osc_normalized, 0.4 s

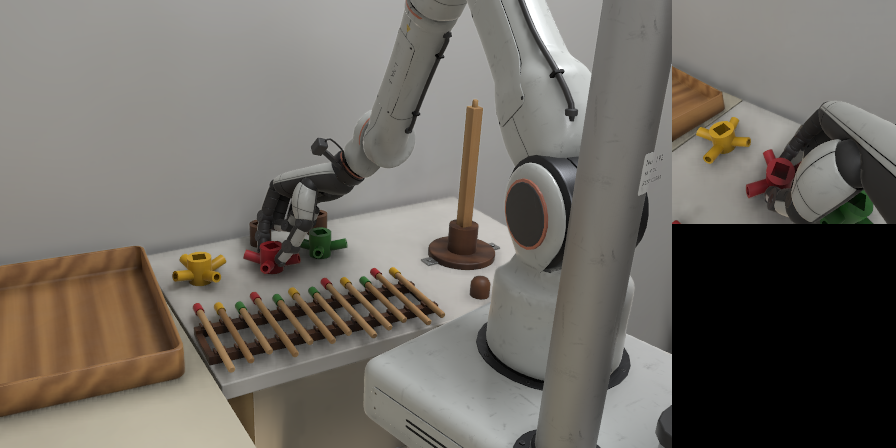R 661 -30 39, 1 47 -88, 100 -3 0, 20, tips 22 37 176, 21 94 177, 9 61 95, -14 58 85, -30 58 77. Base. Camera -327 658 617, 70 -59 -40, -64 -77 2

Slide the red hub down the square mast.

[-0.001, -0.002, 0.016, 0.000, 0.000, 0.000, 0.93, 0.000, 0.000, 0.000, 0.000, 0.000, 0.000, 0.001, 0.007, -0.020, -0.005, 0.004, -0.019, -0.003, 0.006, -0.016, 0.000, 0.000, 0.000]
